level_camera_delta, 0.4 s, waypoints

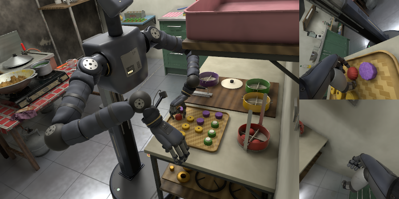R 8 588 541, 0 100 0, 80 0 -60, 47, tips 15 16 124, 21 78 125, 4 79 125, -12 79 122, -28 81 109. L 58 810 1020, 2 93 -37, 100 0 6, 30, tips 15 -16 124, 15 -78 125, 7 -43 74, -10 -40 66, -22 -39 60. Base. Camera 833, -8 55 83, 99 14 0

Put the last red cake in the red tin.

R500500500500500500501t500500500i500500500m500500500r500500500l500500500 L499500500500500500494t500495500i500504500m500500499r500500499l500500500 B500500500
